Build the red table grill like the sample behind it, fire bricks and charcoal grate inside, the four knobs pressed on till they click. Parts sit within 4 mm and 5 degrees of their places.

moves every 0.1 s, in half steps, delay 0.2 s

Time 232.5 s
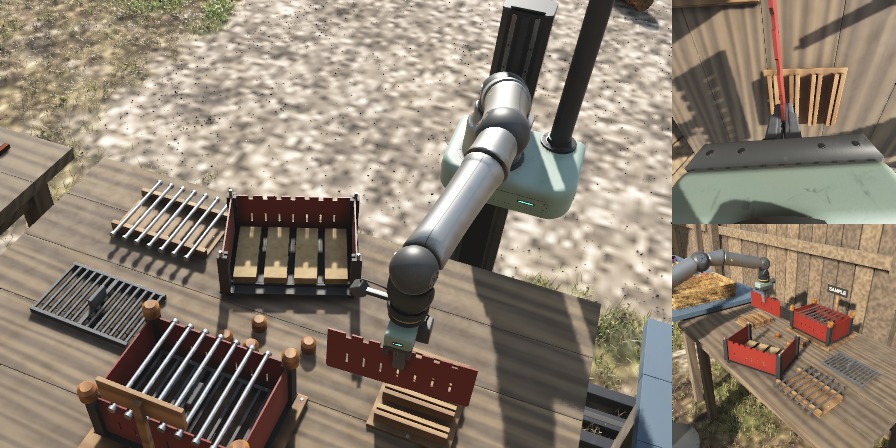C543 R535764437499600497531503595003e584693514

R437470585502490499500
R435472586500488500500
R438474587502488499500
R438474587502490499500
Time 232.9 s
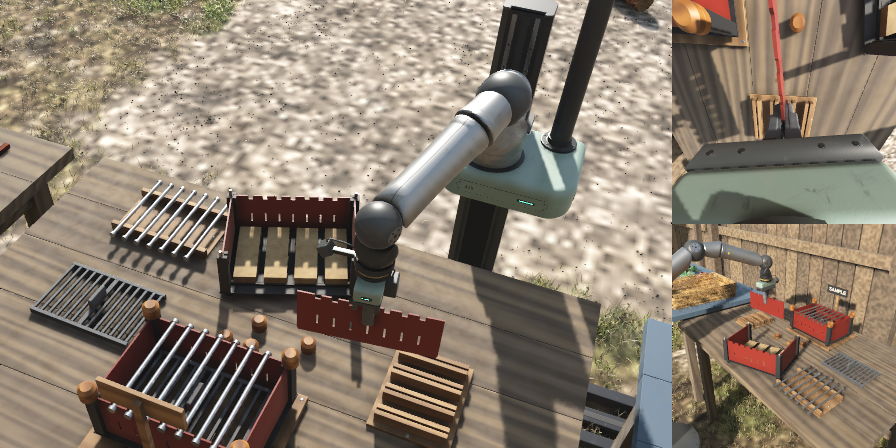C543 R521757455499600498523502597003e582680522

R437476585502490499500
R436476588503488501500
R438476587501488502500
R439476585500490500500
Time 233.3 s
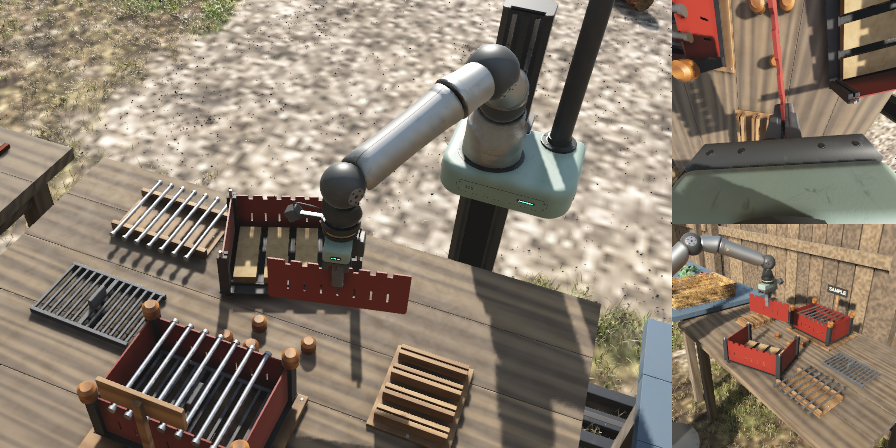C543 R507753474500600499514501599003e576672530

R439478585502490499500
R440480580502490499500
R452484566502492499500e475496521
R464488551500494500500e483498514
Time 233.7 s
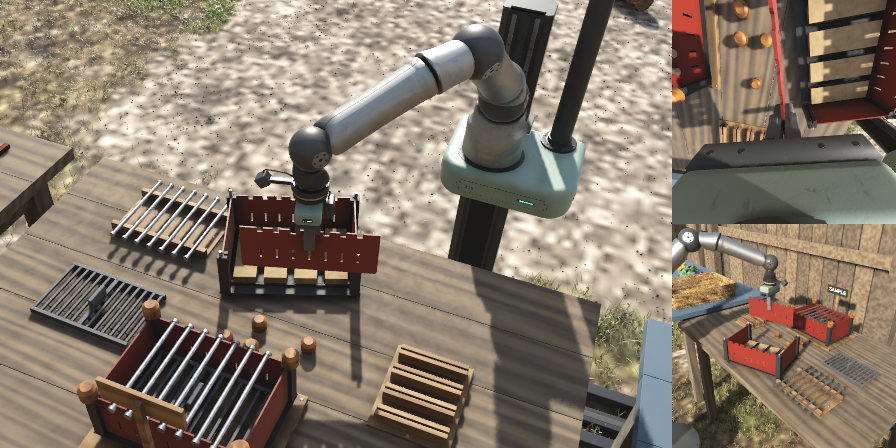C543 R494748493500600499505501600003e569667538

R478500530
R488508514
R497512503
R502512499
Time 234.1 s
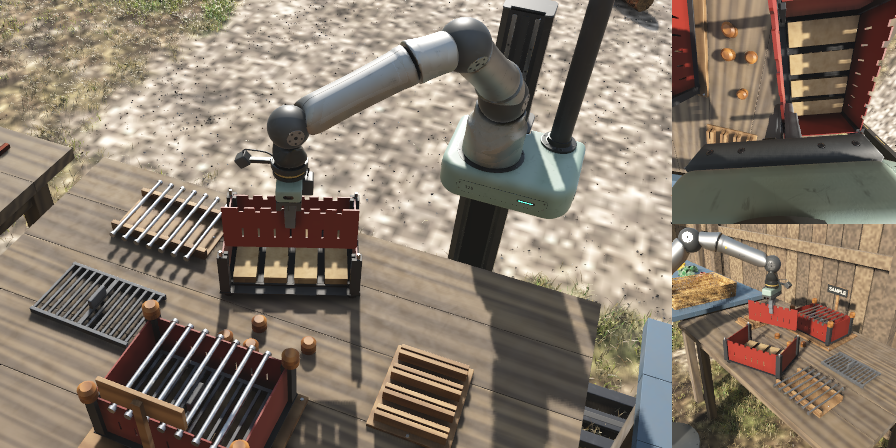C543 R485747505500600500500500600003e565666542

R503506501
hold
hold
hold
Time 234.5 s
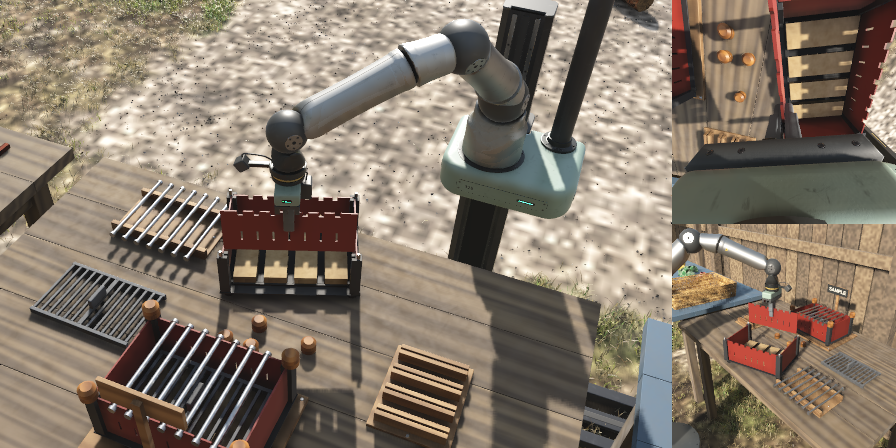C543 R485750505500600500500500600003e564667541

R500506500
R500514500
R500516500
R501514502
R501512502
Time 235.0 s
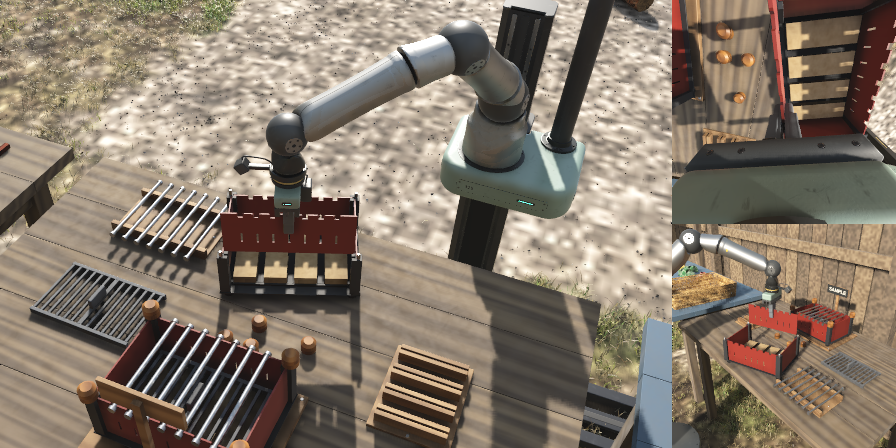C543 R485752505500600500500500600003e564668541

R500512500
R502510499
R502508499
R500502500
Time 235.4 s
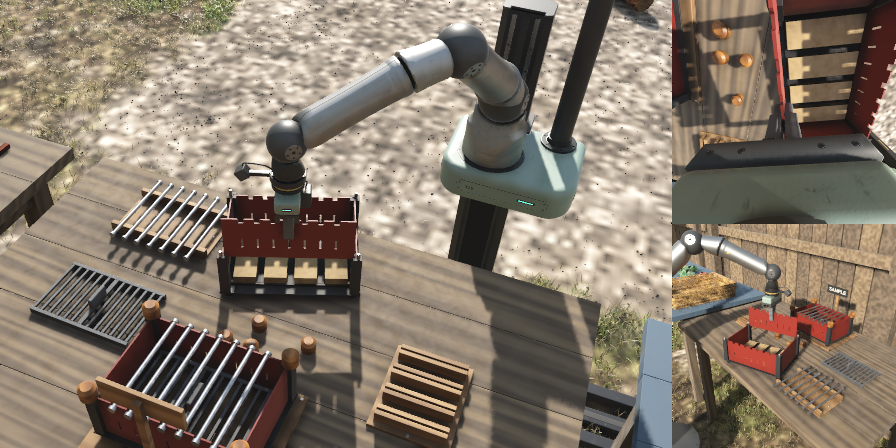C543 R485756505500600500500500600003e563669540

hold
hold
hold
R500514500
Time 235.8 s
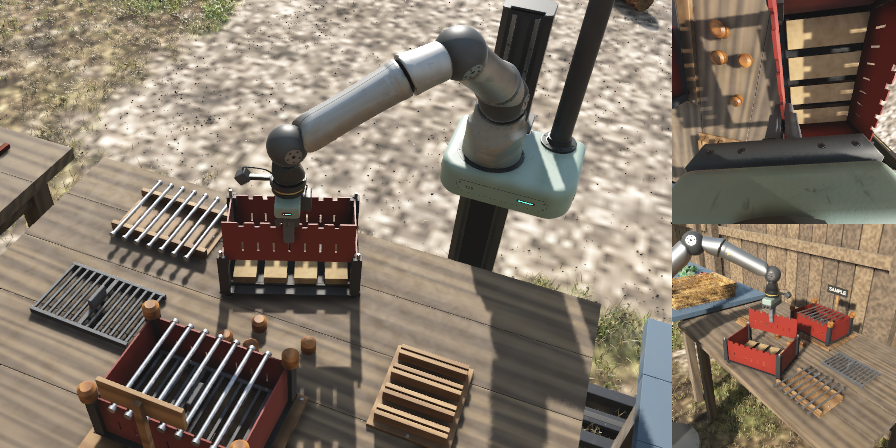C543 R485758505500600500500500600003e563669540

R500532500
R501548502
R501556502
R502558499
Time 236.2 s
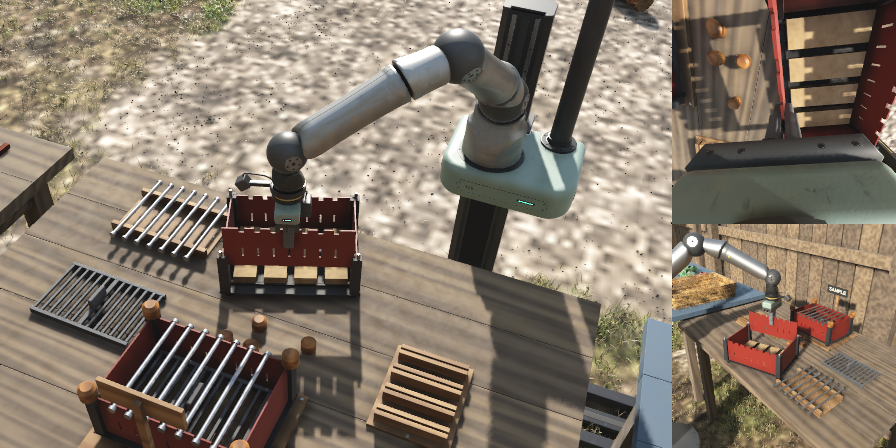C543 R485763505500600500500500600003e562671539

R502556499
R501542502
R501530502
R500518500
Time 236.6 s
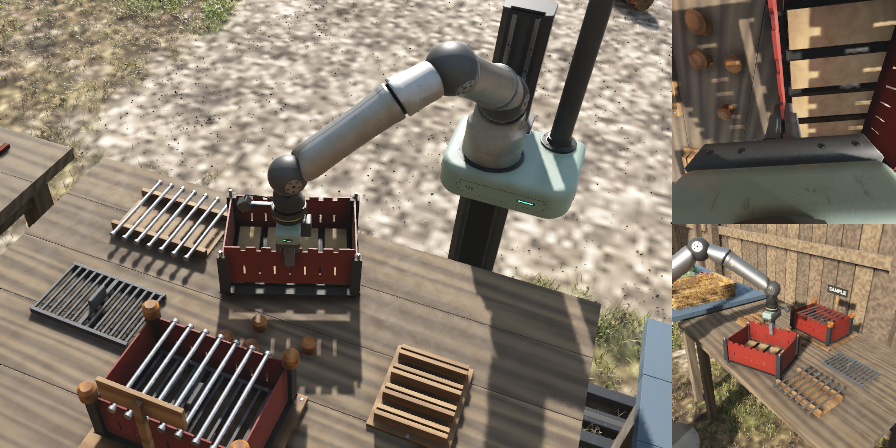C543 R485776505500600500500500600003e559676536

R500512500
hold
hold
R500500500500500500517
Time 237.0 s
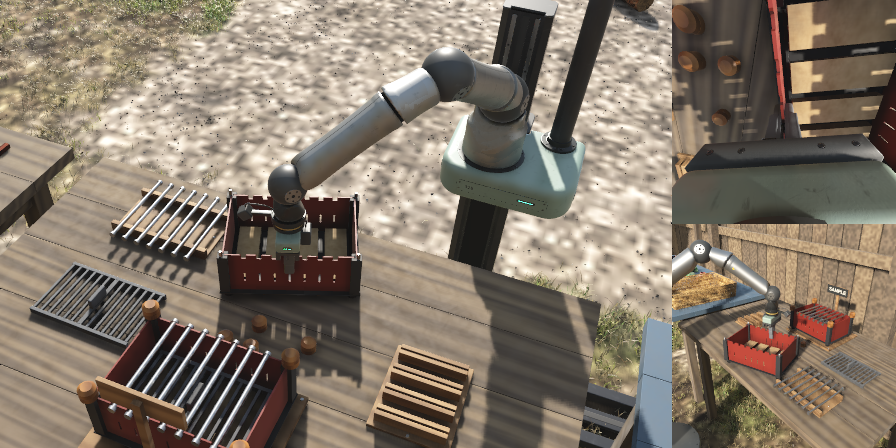C543 R485781505500600500500500600003e558678535

hold
hold
hold
hold
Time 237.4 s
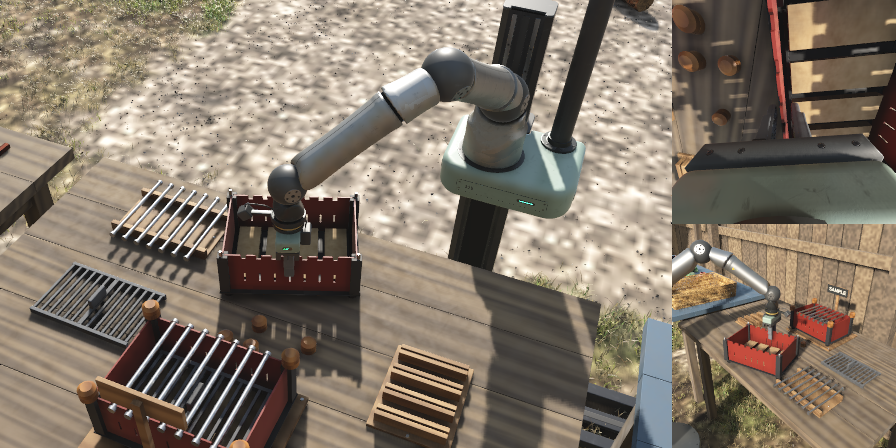C543 R485781505500600500500500600020e558678535

hold
hold
R500498500
R500486500
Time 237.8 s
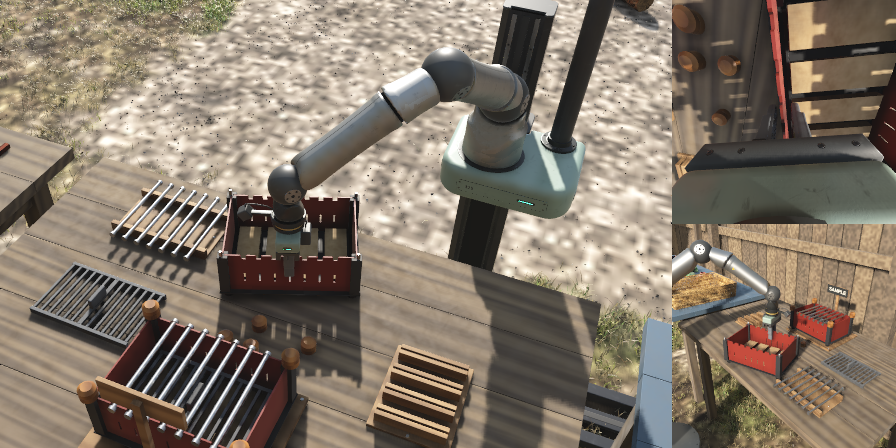C543 R485781505500600500500500600020e558678535

R500470500
R500458500
R502452499
R502450499
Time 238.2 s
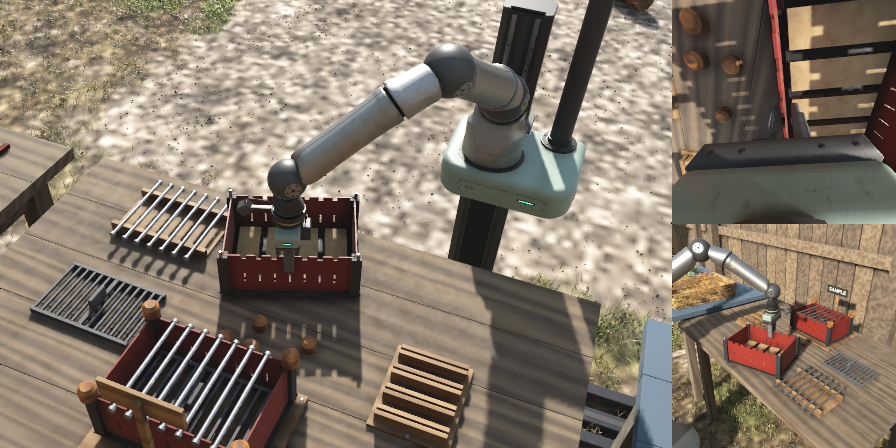C543 R485776505500600500500500600020e559677536

R501454502
R498464501
R500476500
hold
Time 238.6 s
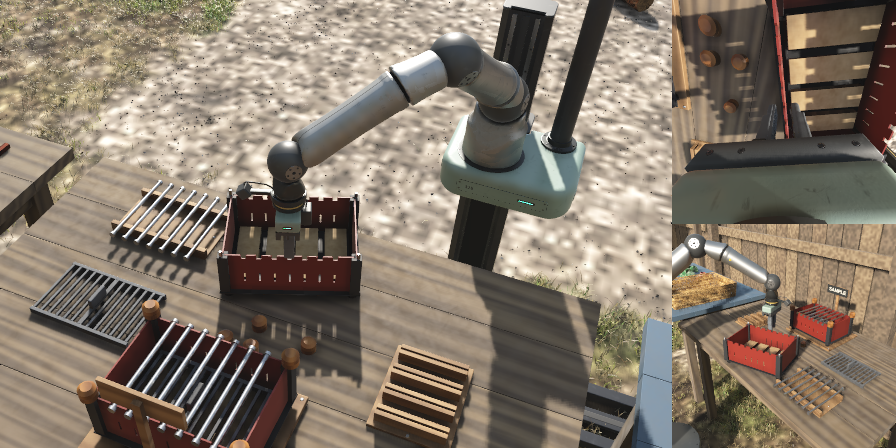C543 R485766505500600500500500600020e561672538

R500496500
hold
hold
B500498500
B500491500
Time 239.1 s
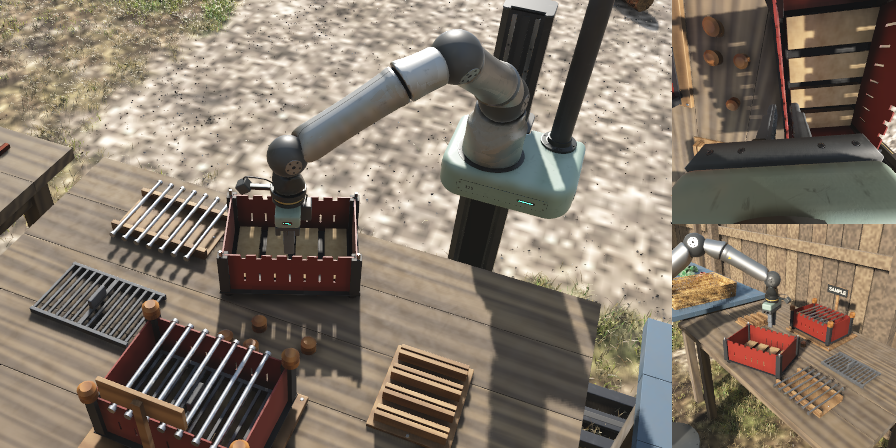C543 R485764505500600500500500600020e561671539

B500482500
B500473500
B500464499
B500456499
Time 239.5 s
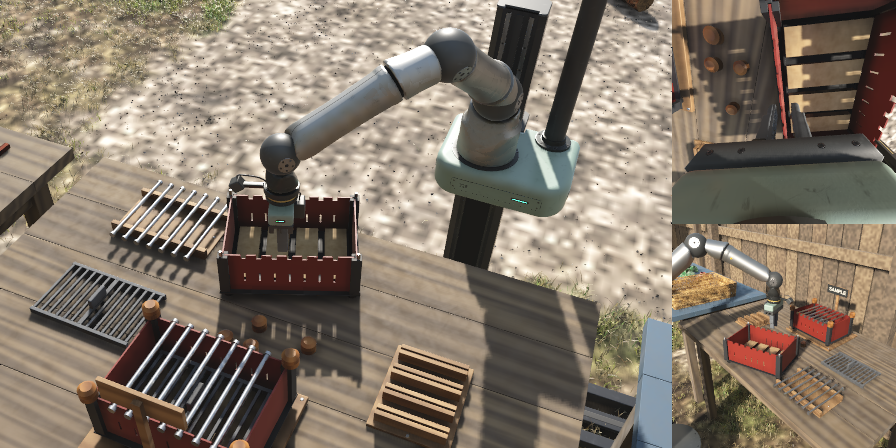C543 R480764507500600500500500600020e558671540

B500449500
B500444500
B500439499
B501436499
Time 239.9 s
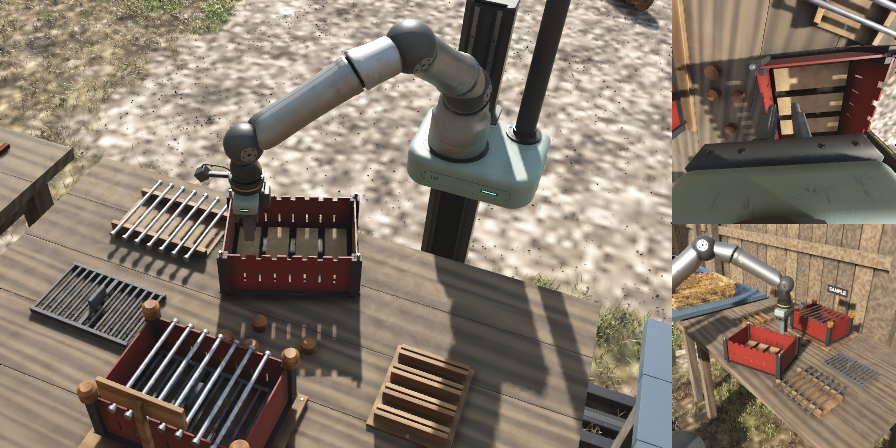C543 R461764515500600500500500600020e541671547

B501433499
B500431499
B500432499
B501433500
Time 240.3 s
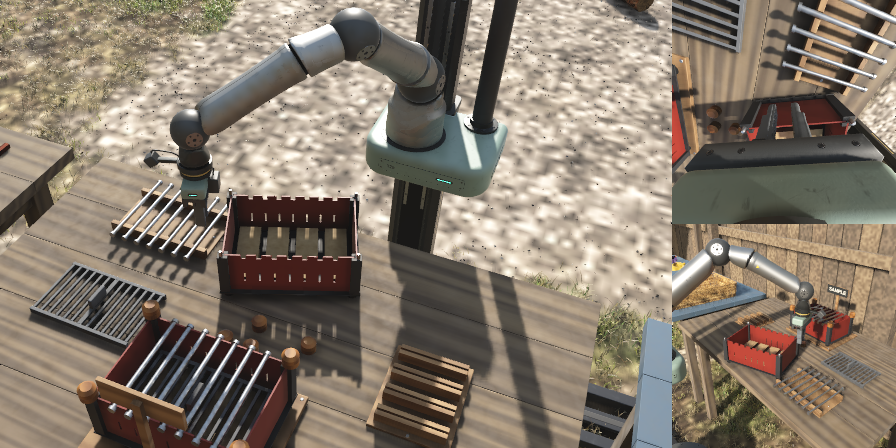C543 R434764526500600500501500600020e514671558

B501436500
B500440499
B500445499
B501451499
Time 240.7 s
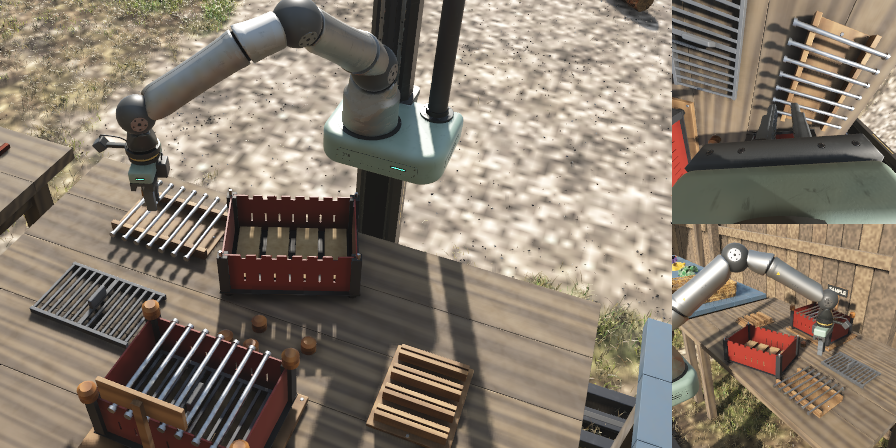C543 R407764537500600500501500600020e487671569

B501458500
B500466500
B500475500
B500484500
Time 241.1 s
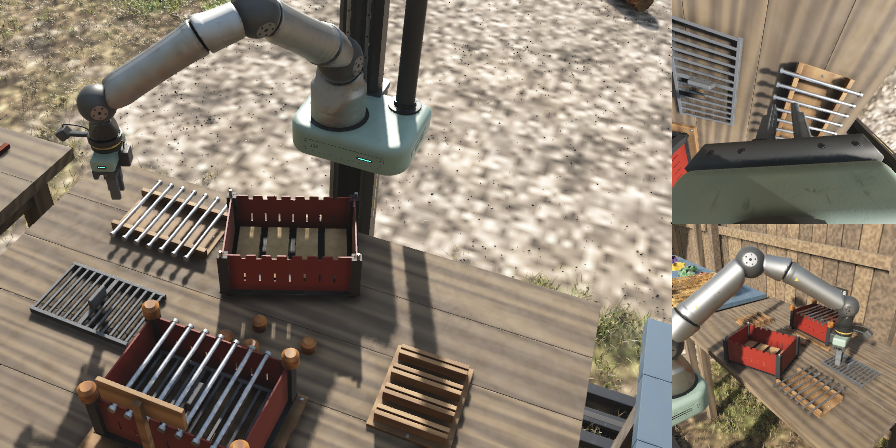C543 R387764545500600500501500600020e466671577

B500492500
hold
hold
hold
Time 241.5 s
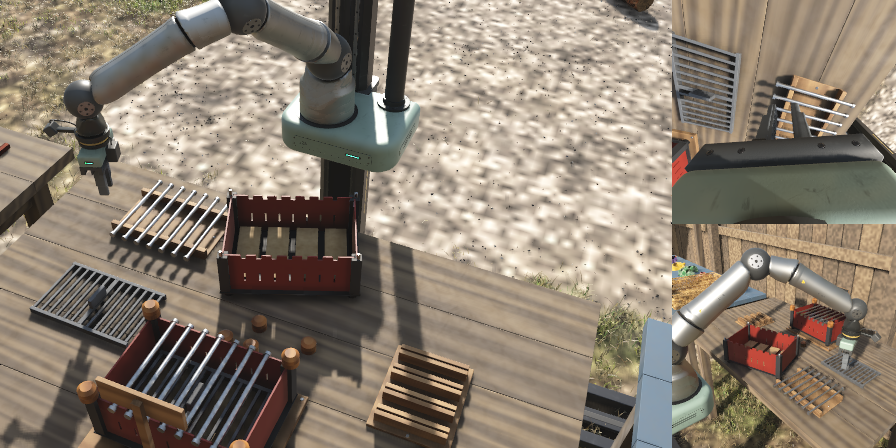C543 R382764547500600500501500600020e459671580

hold
hold
R501502489500492500500
R501504477498484501500
R500510462498476501500
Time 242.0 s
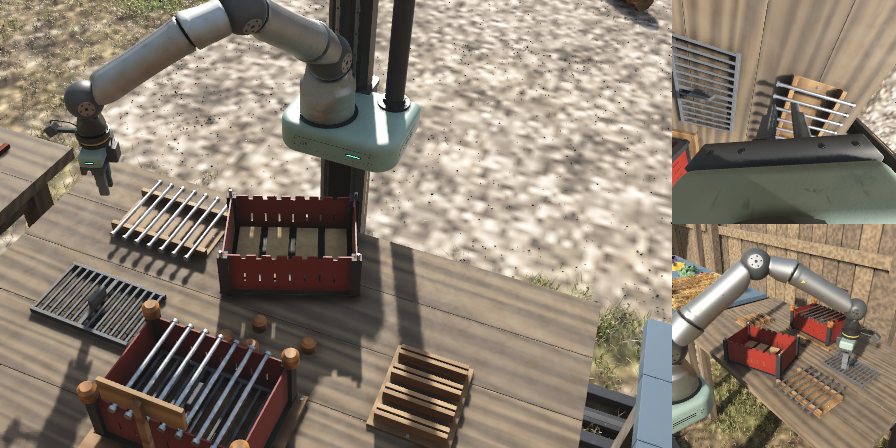C543 R382764547500600500501500600020e459671580

R501516453497470503514
R501522447497464503500
R502522442497462503500
R500522443497464503500
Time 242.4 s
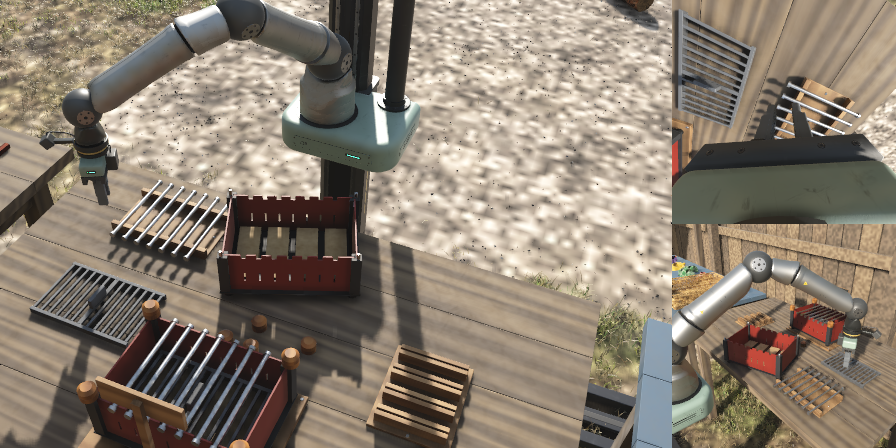C543 R382766539499600498484502599034e457674578

R503522444497464503500
R503524444497464503500
R501524445497464503500
R501524445497464503500
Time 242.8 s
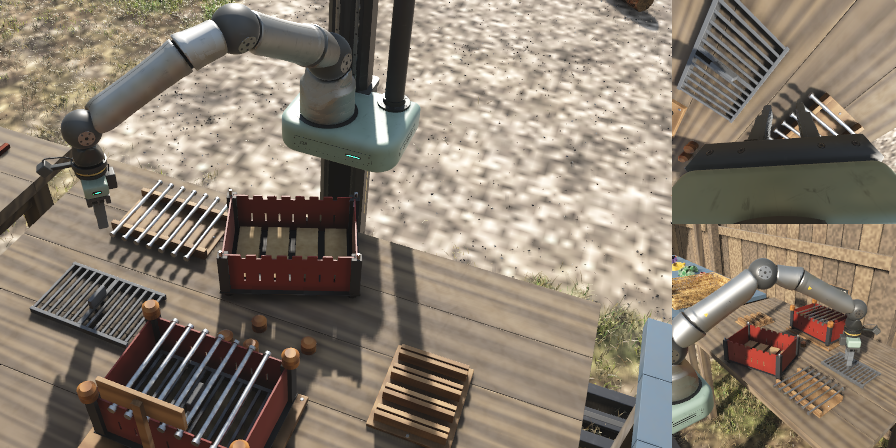C543 R382771527498600496457503590034e455680575

R501524445497464503500
R501524445497464505500
R501524445497464505500
R503524444497464505500
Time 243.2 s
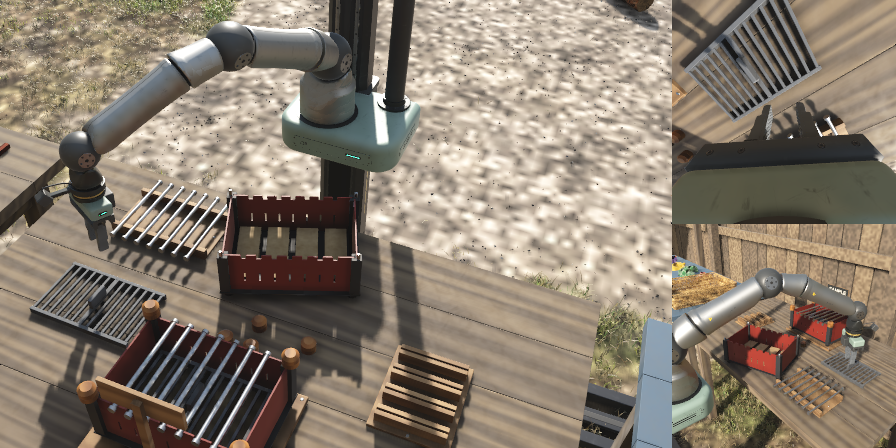C543 R383776515498600493433503575034e452689572

R501526445497464505500
R501524451497468505500
R501522460497474503500
R501516470499480503500
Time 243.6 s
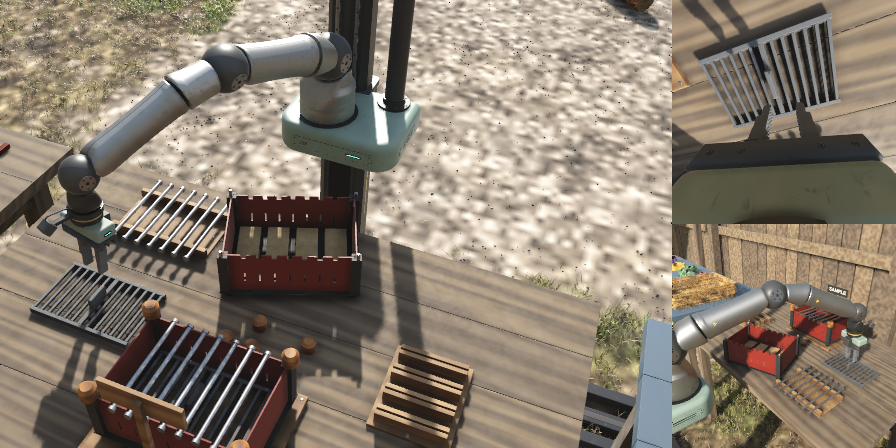C543 R383782503496600491415501553034e449700568

R499514479499486503500
hold
hold
R500498500
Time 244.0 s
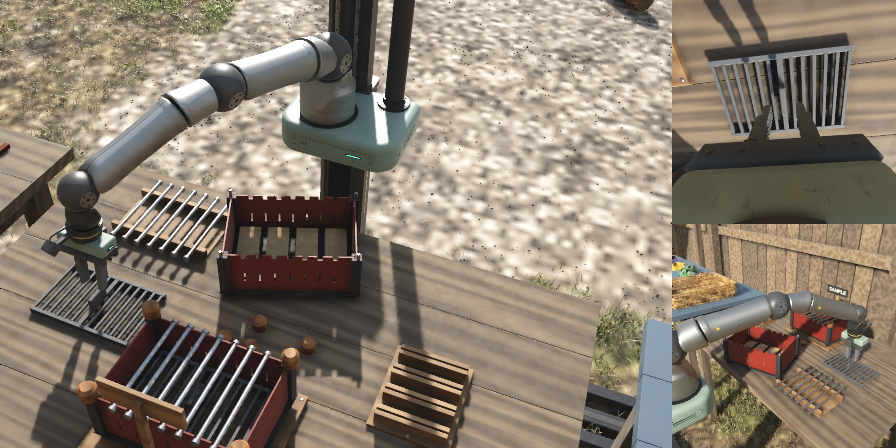C543 R383785496495599489408500539034e447709566

hold
hold
hold
R499516498
R499532498
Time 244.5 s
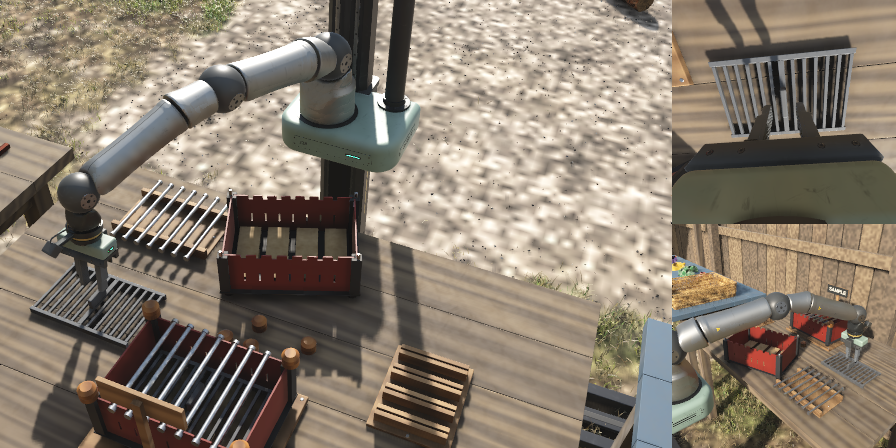C543 R383786495495599489408500539034e447709566

R499540498
R499538498
R500532500
R500524500
